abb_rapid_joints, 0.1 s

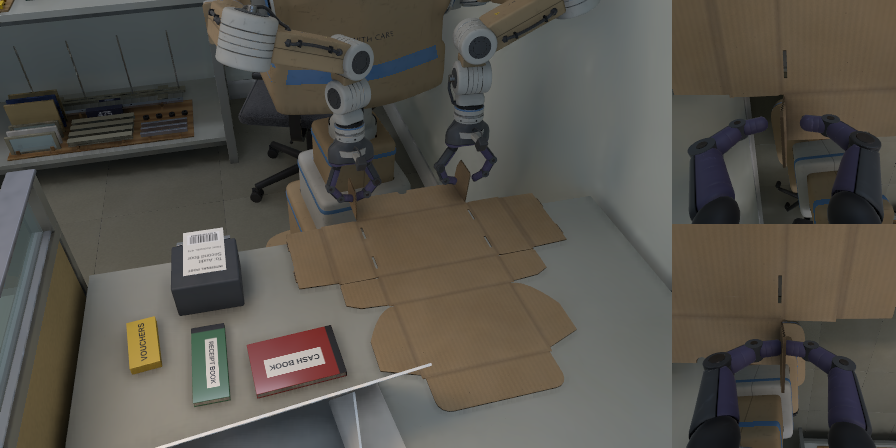R joints 111 8 -110 120 -71 -3 -64, 340 -117 41, 18 -2 -98, -10 -99 0, 0, tips 0 -9 130, 0 5 131. L joints 112 13 -113 119 -67 -4 -82, 361 132 41, 18 -2 -98, -9 -100 0, 34, tips 0 25 130, 0 -25 131. Torso joints 381. Base. Camera 1224 -428 832, -71 22 -67, 31 95 -2
T_ROB_R: MoveAbsJ [110.9,7.8,-110.1,120.2,-70.9,-3.1,-63.8], vmax, fine, tool0;
T_ROB_R: g_MoveTo 0.0;
T_ROB_R: Set_thumb [0.0,-8.8,129.6];
T_ROB_R: Set_index [0.0,5.3,130.5];
T_ROB_L: MoveAbsJ [111.8,12.9,-112.9,118.8,-66.8,-3.6,-81.5], vmax, fine, tool0;
T_ROB_L: g_MoveTo 33.6;
T_ROB_L: Set_thumb [0.0,25.3,130.1];
T_ROB_L: Set_index [0.0,-24.9,130.7];
Set_torso [380.7];
Set_base [0.0,0.0,0.0];

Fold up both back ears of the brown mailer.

T_ROB_R: MoveAbsJ [110.9,8.0,-110.1,120.7,-70.6,-3.4,-65.4], vmax, fine, tool0;
T_ROB_R: Set_thumb [0.0,8.2,117.5];
T_ROB_R: Set_index [0.0,-22.7,104.5];
T_ROB_L: MoveAbsJ [111.8,12.2,-112.4,120.5,-67.8,-3.6,-77.3], vmax, fine, tool0;
T_ROB_L: Set_thumb [0.0,25.2,130.1];
T_ROB_L: Set_index [0.0,-24.6,130.6];
Set_base [4.9,8.4,-1.6];
